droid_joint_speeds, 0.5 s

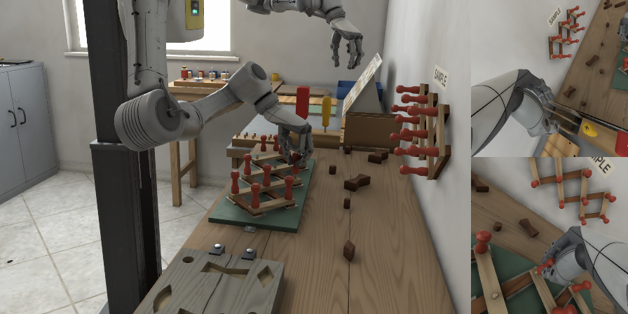R joints 8 39 -64 128 -19 -92 85, 417 -183 913, 7 -3 -100, 96 -26 8, 6, tips 17 38 134, 26 61 135, 7 60 135, -11 44 66. L joints 39 73 -47 128 64 -54 19, 562 248 1108, 0 0 -100, -71 71 0, 46, tips 13 -20 134, 26 -82 135, 6 -81 135, -11 -43 71. Torso joints 894. Camera 413 -1218 1275, -14 94 -33, 99 14 0

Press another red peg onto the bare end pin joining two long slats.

[-0.02, -0.01, -0.01, -0.07, -0.03, 0.06, 0.02, 1.00, 0.000, 0.002, 0.000, -0.002, -0.002, 0.000, -0.001, -0.002, -0.002, 0.000, 0.002, -0.005, 0.00, 0.00, 0.00, 0.00, 0.00, 0.00, 0.00, 0.56, 0.000, 0.000, 0.000, 0.000, 0.000, 0.000, 0.000, 0.000, 0.000, 0.000, 0.000, 0.000, 0.000]
